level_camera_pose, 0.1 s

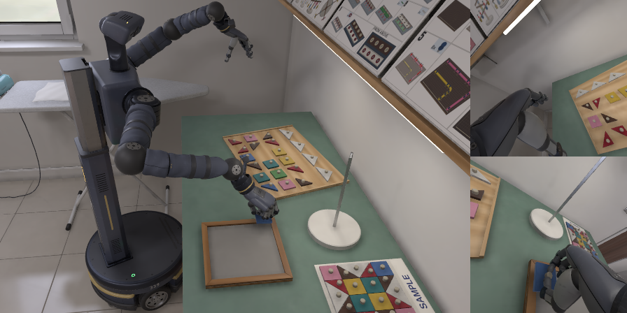R 119 871 927, 4 100 -1, 96 -4 -27, 3, tips 18 33 106, 18 57 108, 6 45 63, -10 42 56, -22 41 51. L 29 522 1547, 0 100 0, -87 0 -50, 96, tips 15 12 123, 21 -106 124, 4 -106 125, -13 -107 122, -28 -104 102. Base. Camera 1740, 1 56 83, 100 -2 0
R530718482504600499596496473003t500500500i500500500m500500500r500500500l500500500 L507631637500600500413500450096t500500500i500500500m500500500r500500500l500500500 B500500500

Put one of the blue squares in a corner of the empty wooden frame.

R529720477504600499596496471000t500505497i501494497
